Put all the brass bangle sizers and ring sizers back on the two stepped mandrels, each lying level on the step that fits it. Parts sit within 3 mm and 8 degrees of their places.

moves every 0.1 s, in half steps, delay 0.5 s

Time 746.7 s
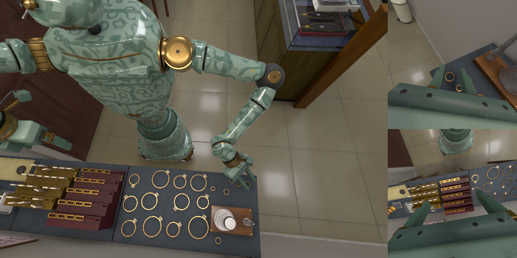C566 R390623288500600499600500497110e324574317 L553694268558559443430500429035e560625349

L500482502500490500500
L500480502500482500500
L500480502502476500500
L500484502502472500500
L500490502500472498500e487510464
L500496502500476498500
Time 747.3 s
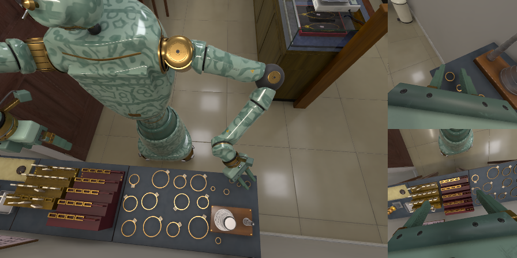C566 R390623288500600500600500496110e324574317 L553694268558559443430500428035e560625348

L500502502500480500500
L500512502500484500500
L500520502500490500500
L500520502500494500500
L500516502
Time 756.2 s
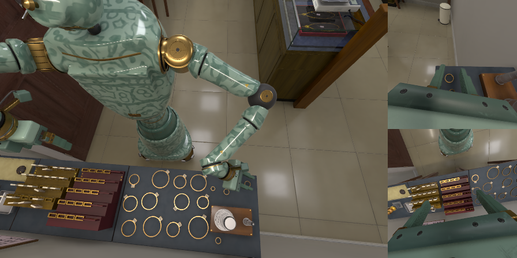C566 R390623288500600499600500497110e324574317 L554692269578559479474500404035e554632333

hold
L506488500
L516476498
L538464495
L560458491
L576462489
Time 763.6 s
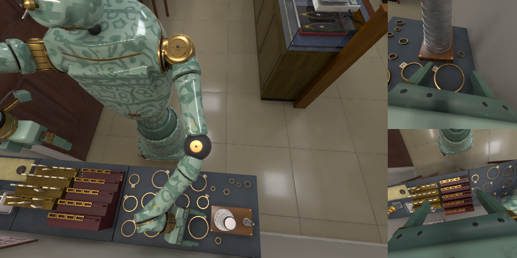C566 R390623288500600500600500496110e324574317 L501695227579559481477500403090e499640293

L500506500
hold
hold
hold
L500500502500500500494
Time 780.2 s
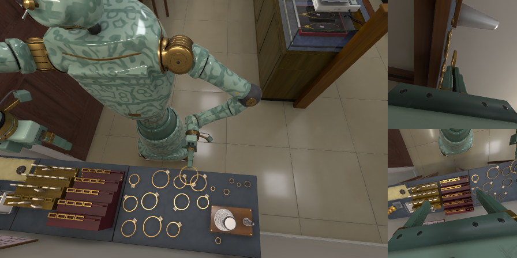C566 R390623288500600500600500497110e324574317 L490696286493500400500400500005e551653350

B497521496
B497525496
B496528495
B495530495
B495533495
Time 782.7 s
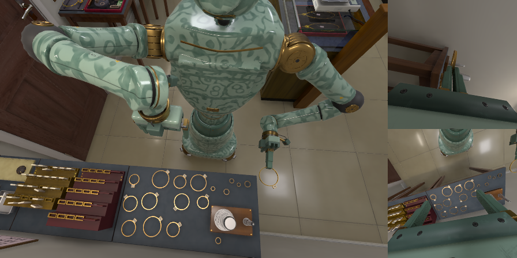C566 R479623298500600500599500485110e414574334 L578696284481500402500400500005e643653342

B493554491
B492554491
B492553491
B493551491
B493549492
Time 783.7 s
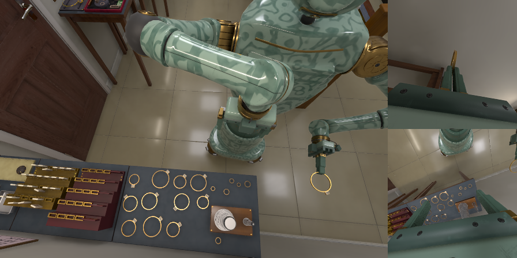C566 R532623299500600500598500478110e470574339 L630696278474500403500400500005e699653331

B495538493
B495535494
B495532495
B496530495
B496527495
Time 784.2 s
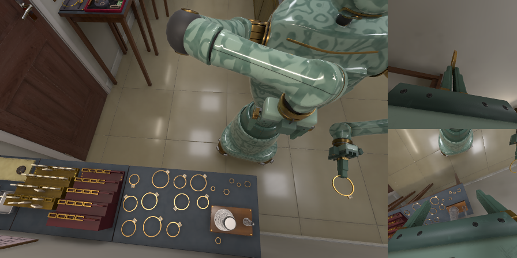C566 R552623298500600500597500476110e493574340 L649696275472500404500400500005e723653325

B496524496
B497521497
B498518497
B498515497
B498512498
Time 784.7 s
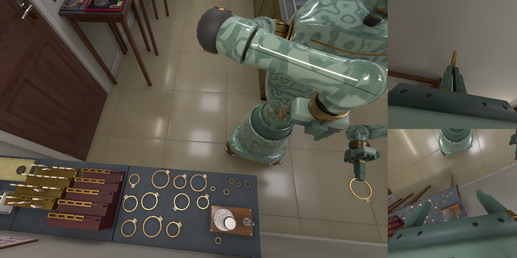C566 R570623298500600500596500473110e511574341 L666696272470500405500400500005e740653320

B499509499
B499506499
hold
B499501497
B499502492
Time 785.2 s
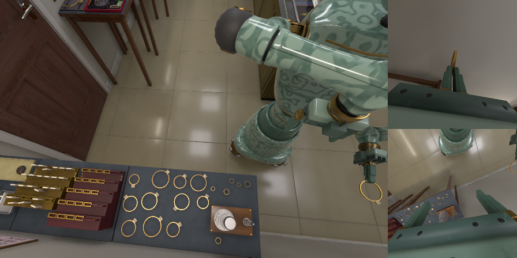C566 R579623297500600500596500472110e521574341 L675696270469500405500400500005e750653318

B497505485
B495507478
B494509472
B493511465
B492512459
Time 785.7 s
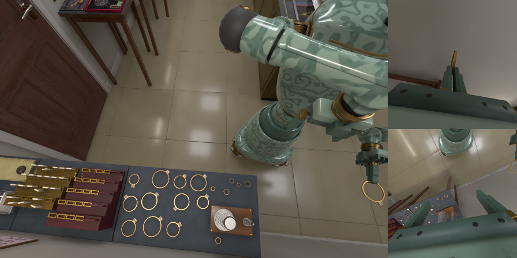C566 R581623297500600500596500471110e524574341 L677696270468500405500400500005e752653317

B491514454
B490516448
B489518443
B488520438
B487521434
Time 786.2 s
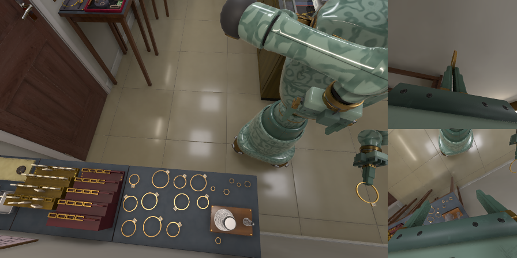C566 R578623305500600500592500462110e526574353 L670696268458500409500400500005e751653308

B486522430
B485523426
B485525423
B485526420
B485526418
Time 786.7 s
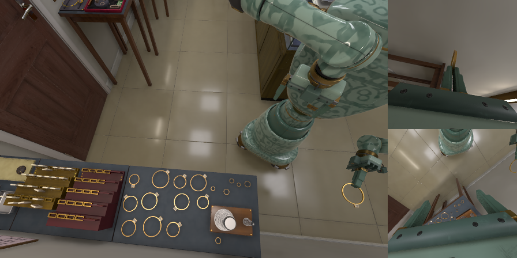C566 R574623322500600500582500443110e532574378 L657696266440500420500400500005e744653289

B484526416
B484527415
B484527414
B484527415
B483527415
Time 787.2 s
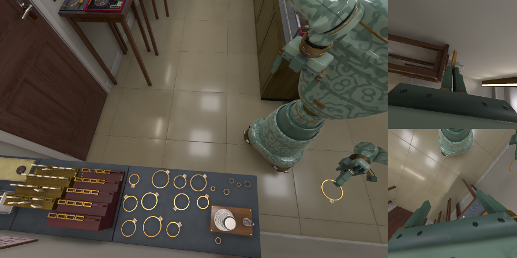C566 R574623343499600500565500424110e550574411 L640696268422500437500400500005e729653267

B484527416
B484527417
B485526419
B485525422
B485524424
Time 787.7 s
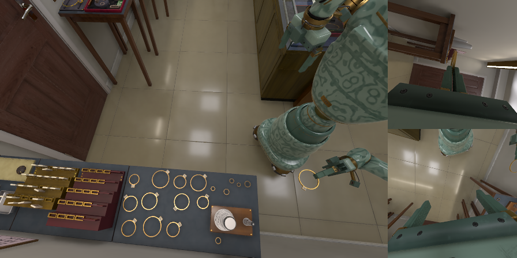C566 R583623370499600500535500406110e581574440 L619696277405500468500400500005e705653247

B486523427
B487521432
B488520437
B488519441
B489517445
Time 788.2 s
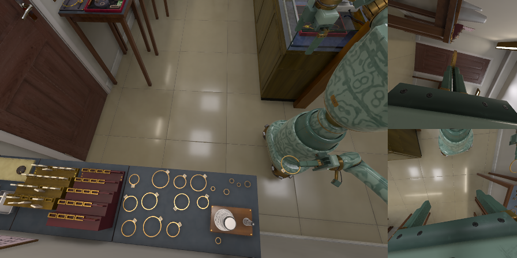C566 R598623390500600500505500400110e617574457 L605696291400500498500400500005e677653236

B490515450
B491514456
B492512462
B494510468
B495508475
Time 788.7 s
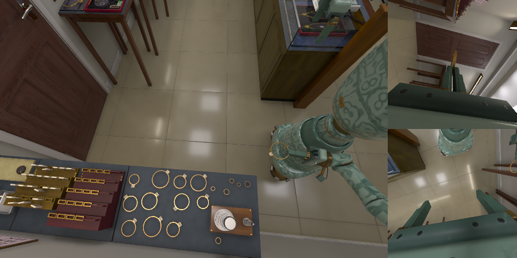C566 R614623402500600500481500402110e650574463 L597696304403500523500400500005e653653233

B496506481
B497503488
hold
hold
hold
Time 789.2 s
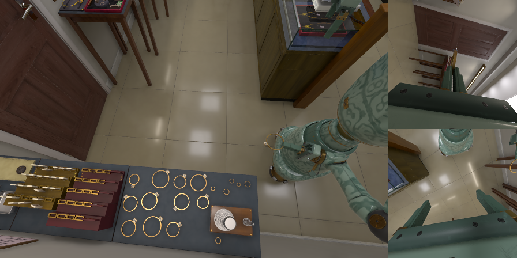C566 R625623408500600500467500406110e671574462 L593696313407500537500400500005e637653235

hold
hold
hold
hold
R491510496496506499500 L496516499495498497500
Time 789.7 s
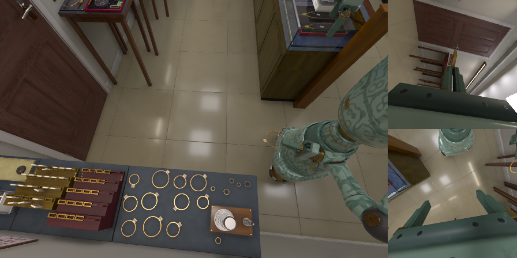C566 R628623409500600500464500407110e676574462 L593696315408500539500400500005e634653236

R479524491493512498500 L491538496488496495500
R466542486489518497500 L484562494481494490500
R456556482485524498500 L481582490476492487500
R453566479483530496500 L480592485473488484500
R455570476480532495500 L481598480470488481500e493528529
R457572476480532495500 L481600476472488478500e491524529
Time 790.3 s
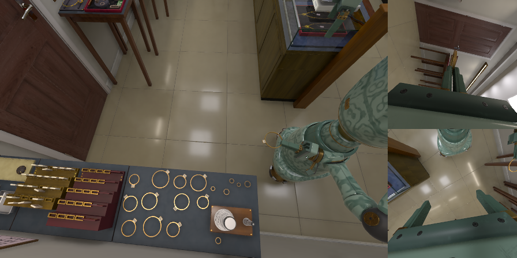C566 R626624408500600498461499408110e676575462 L592698315408502538499400503005e634653236

R461574475482532492500 L482598471474486478500e495526528
R465574476483532492500 L487596466476486477500e499526527
R469574475483532492500 L493594463476486477500e499524527
R473574474485532491500 L496594460477484475500
R475576475485532489500 L500592459480484472500
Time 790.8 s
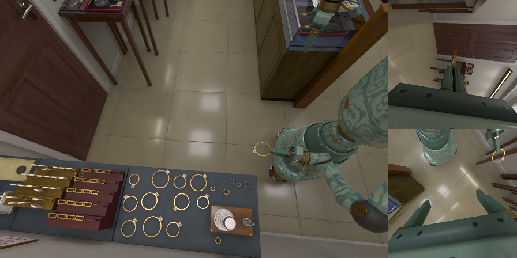C566 R615641403503599483439488421110e666587462 L587722311406523527484404525005e633660242

R479578474485534489500 L507590455482484471500
R481576474487534489500 L513588453484484471500
R487576474487532489500 L519586452486484470500e499518527
R489578474486532487500 L525584450490482469500e497516528
R493578473486532487500 L531580451492480469500
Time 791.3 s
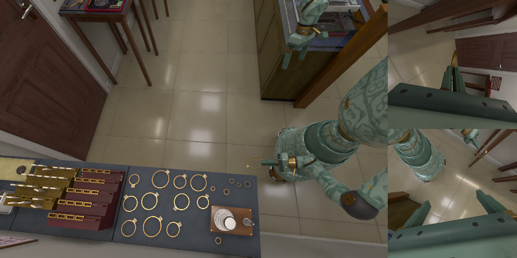C566 R606661396505595468418485445110e659603460 L584748301412546507460418540005e632667250

R496578474488532486500 L538578453496480468500
R499576473490532484500 L544574456498480469500
R503576472490532484500 L552572460501480471500
R507576471490532484500 L559570464505480470500
R510576473490532484500 L564566469507480471500
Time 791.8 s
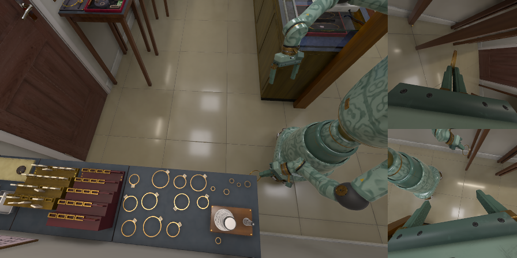C566 R601682389504589455404491474110e656620458 L588772288428568487433437540005e633673257

R514576474490530484500 L568562476510478473500
R518574473490530484500 L572558484512478474500
R520574472491532482500 L568550491513478478500
R524574471491532482500 L561540497510482483500
R528574470491530482500 L546526501507486488500
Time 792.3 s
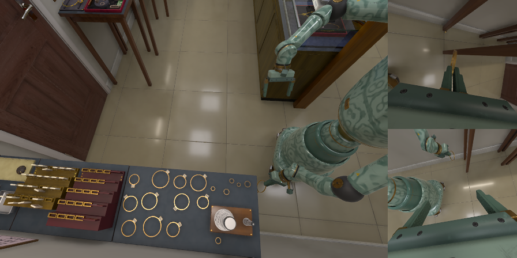C566 R601702382503584446400504501110e656637454 L600791278451584477414457527005e636678263

R530572472493530481500 L529514501504492493500
R532570471493530481500 L513506501503496497500
R536570470493530481500
R534562473494528483500
R531552478496522484500
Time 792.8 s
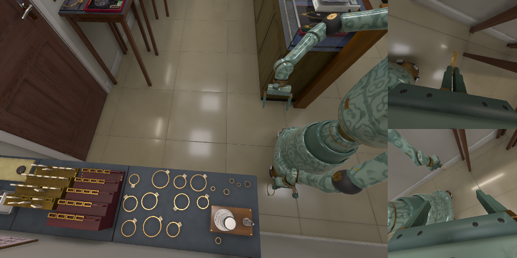C566 R606722375499579438406522528110e660652449 L617806274474594480404474506005e642684270

R523536484497516488500
R516520490498510492500
R507508496
hold
R500500500
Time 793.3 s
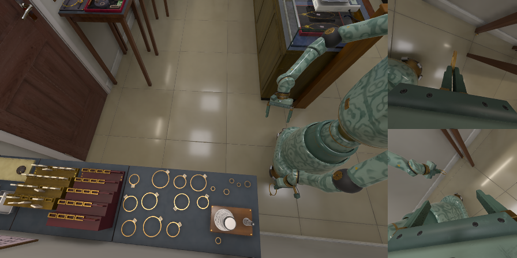C566 R615741367496575434423540550110e667666443 L621808275478596481403478501005e644685271

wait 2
R502504500 L502504500e496504501
R502512500e499512504 L502512500e500512498
R500520500e497520505 L502520500e503522495
R500526500e496528507 L502526500e504530493
R500534500e496538509 L500534500e504536491
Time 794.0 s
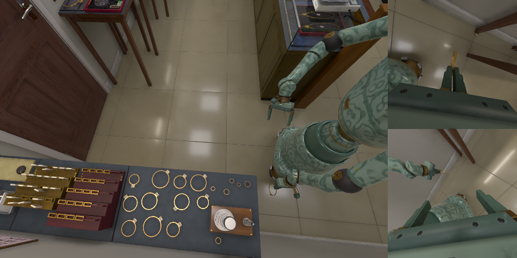C566 R618747365495574433430545555110e670669440 L621808275478596481403478501005e644685271

R500542502e494544510 L502542500e505544495
R500550500e493548506 L502550500e505550505
R500552500e495550503 L500552502500500500500e505552513
R502546500e496548507 L500546500e502546501
R502542500498500499500e494546510 L502542500e499544496
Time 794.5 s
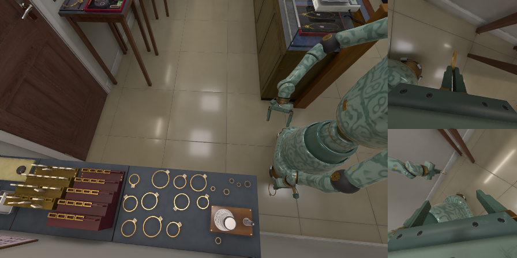C566 R618751365495574433430545555110e669673441 L621812275478596481403478501005e644689271

R500542500e492544510 L502540500e499542494
R500542500500500500500e492546510 L500542500e499542496
R502542500e494546510 L500542498e497544497
R502540500e493544512 L500540500e496542493
R500540500e493546512 L500540500e497542495
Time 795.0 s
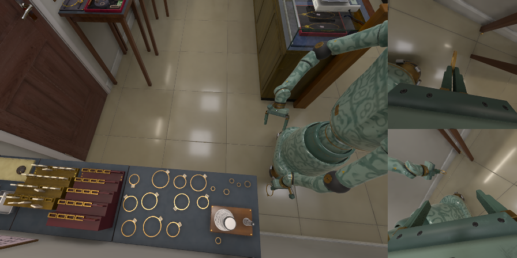C566 R619764365495574433430545555110e668686443 L622825275478596481402478501005e645702272

R500540500e492546510 L500538500500500500500e498540492
R502538500e492544510 L500538500e498540492
R502540500e492546510 L502542500e498542499
R502540500e492546510 L502540500e498542499
R500540500e492546510 L500538500e499540494
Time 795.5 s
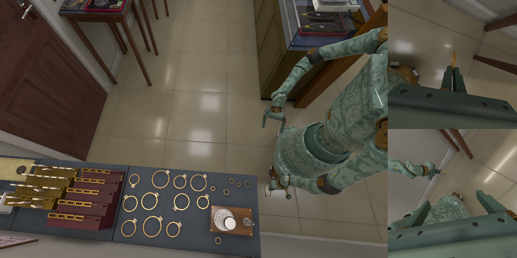C566 R619775365495574432430546555110e666699445 L622835274478596481402478501005e644713271

R500540500e492546510 L500540500e499542496
R500540500e492548510 L500540500e497542497
R500540500e494548510 L500540500e498542499
R500538500e494548510 L500538500500500500500e497540497
R502540500e494548510 L500540502e498540499
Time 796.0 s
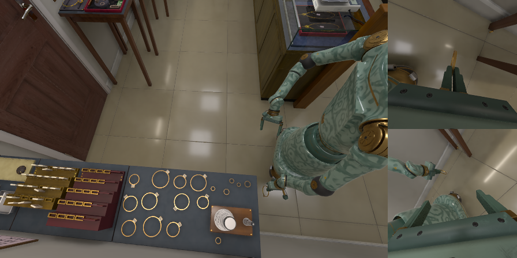C566 R619787365495574433430546555110e664711448 L622848274478596481402478501005e644725270

R500540500e494548510 L500540500e498542499
R500540500e494548510 L500540500e500540498
R500540500e494550508 L500540498e500542500
R500540500e496550509 L500540500e500540498
R500540498e496550507 L500540502e498542500
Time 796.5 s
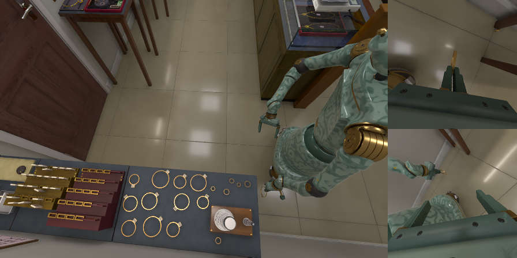C566 R619798365495574433430546555110e662724451 L622859274479596481402479501005e643736269

R500540500e498550507 L498540500e498540500
R500538500e500550508 L498540500e500540502
R500538500e500552508 L498540500e502540501
R500536500e500552508 L498536500500500502500e503538497
R500530500e501548510 L496528501e501534489
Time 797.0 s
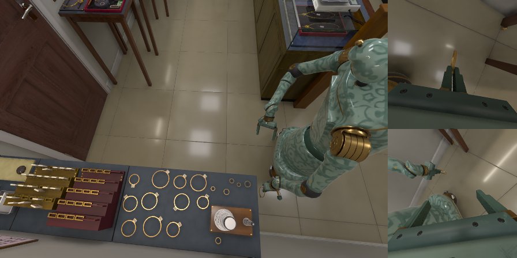C566 R619809365495574433430546555110e660737454 L622870274479596481402479501005e643747269

R500522500e502540508 L496520501e504526491
R498512500e505526503 L496514501e506518499
R500504500500500502500e506512500 L498506500500500502500e507508502
Le505502503
L500500500
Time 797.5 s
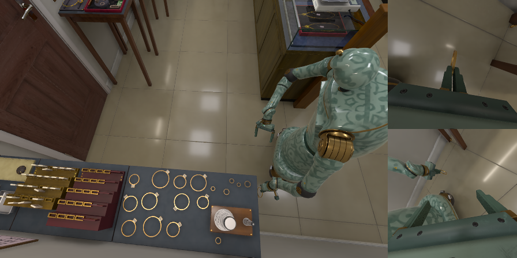C566 R618820365495574433430546555110e660751456 L622881274479596481402479501005e643758269

hold
hold
R487504499500498498500 L501502510
R473508499 L500504523
R452510500499498496500 L499508537500502498500
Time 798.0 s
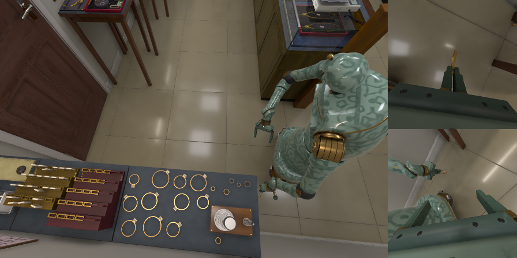C566 R618823365495574433430545555110e661757457 L621884275478596481403477501005e644762268

R436512502499498496500 L498512548
R425508505 L499514554500502500500
R423502507 L498514556500502500500
R428496508500502502500 L498512558500504498500
R436494508 L496512559
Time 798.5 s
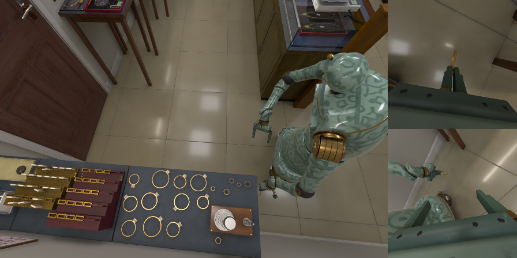C566 R615824365496574433430546555110e658757455 L621884277478596481403477501005e644762269

R456496507501502504500 L499512554
R472496505 L499510546500502500500
R488498501 L500506533
L499504519
L500502508
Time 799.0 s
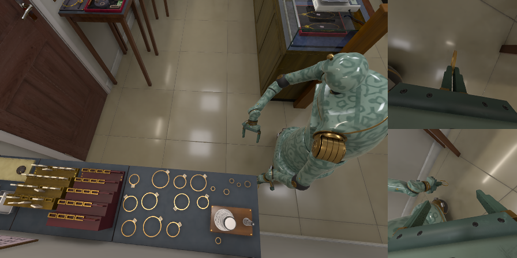C566 R595825366497573432430547554110e646755448 L620888293479596482402479504005e643767280

hold
hold
hold
B501503500
B503510500
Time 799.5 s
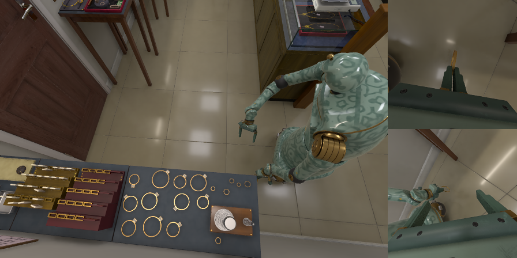C566 R589825367496573432430546554110e643754445 L619891302478596482402479505005e642769289

B506522501
B508533502
B511543502
B513551502
B515558502
B517562502
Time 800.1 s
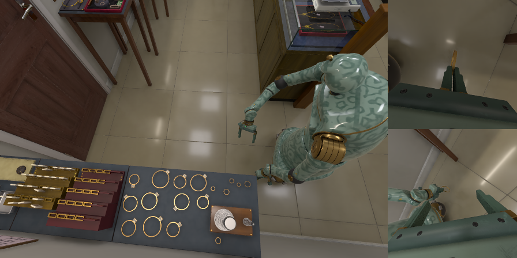C566 R588825365496573432430546554110e642754444 L618891301478596482402479505005e641770288

B517563502
B517562502
B516560502
B514555502
B512548502
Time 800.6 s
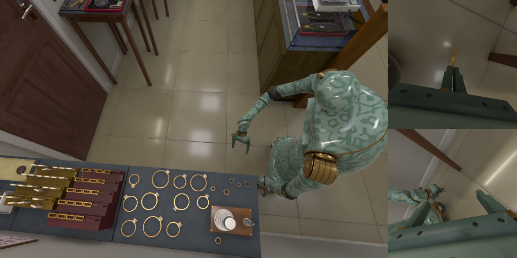C566 R574825344496573432429546554110e627754423 L604891280479596482402479504005e627770268

B510540502
B508530501
B505518501
R500498502
hold
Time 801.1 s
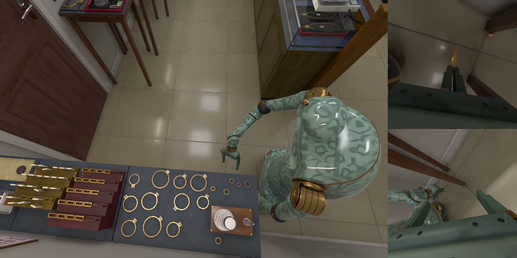C566 R552825313497573432429546553110e606754395 L583891250479596482402479504005e607770240

hold
hold
hold
B502501500
B506504499
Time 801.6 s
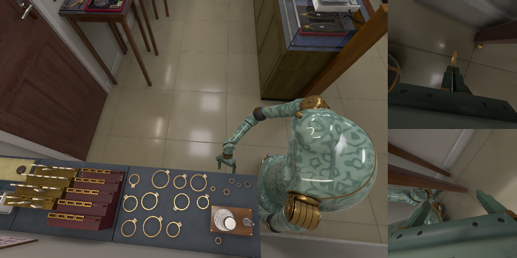C566 R546825304497573432429546553110e597754383 L577891240479596482402479503005e599770228

B511508499
B515512499
B518514499
B518514498
B517513498
B513511499
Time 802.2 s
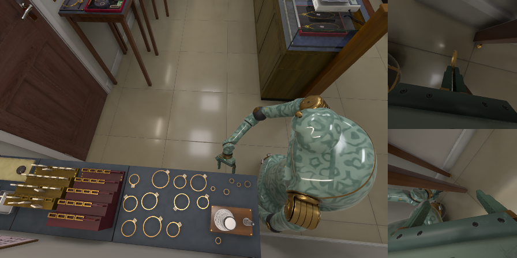C566 R545825304497573432429546553110e596754383 L576891240479596482402479503005e598770228

B509507499
hold
hold
hold
hold
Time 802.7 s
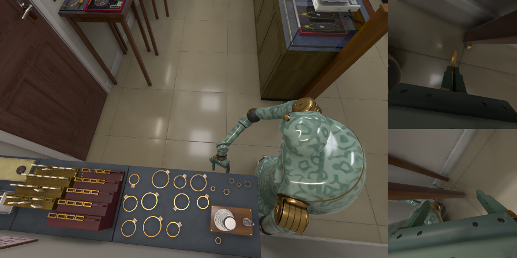C566 R534825301497573432429546553110e586754380 L565891237479596482402479504005e587770225

hold
L494500501500498500500
L488502501502496500500
L480504501504496499500
L473506501504494499500
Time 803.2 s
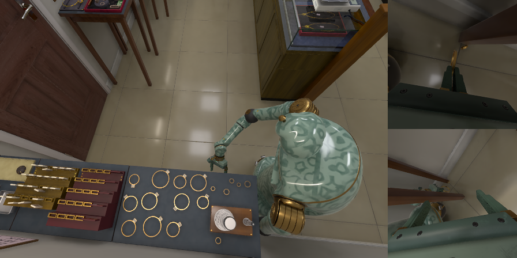C566 R531825300496573432429546554110e584754379 L562891236479596482402479504005e584770224

L471508501504492499500
L469508500504490499500
L468506496504490499500
L469506493504492499500
L475506490504494499500
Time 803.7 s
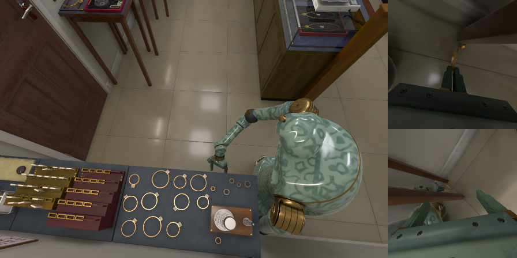C566 R531825300496573432429546554110e584754379 L559891236480596483402480501005e583770225

L481506488504494499500
L487504489
L492500494
hold
L500500498
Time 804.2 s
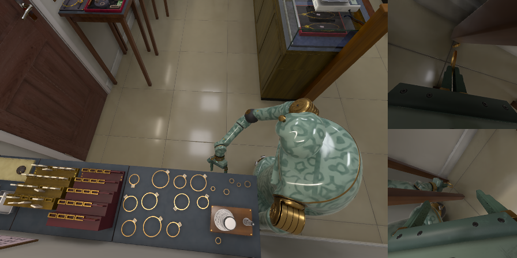C566 R531825300496573432429546554110e584754379 L551894236482597485402481492005e576770230

hold
hold
L500498500
L501498498
L502498493
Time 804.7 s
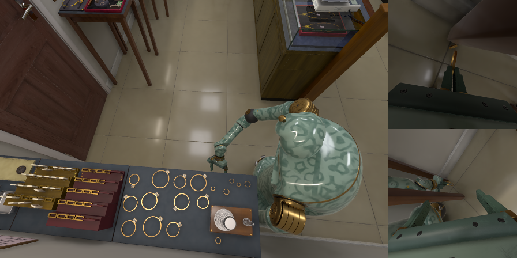C566 R531825300496573432429546554110e584754379 L548894234483598486402481490005e573770233

L502500493
L502500491
L502498491
L502498493
L504500493498500500500
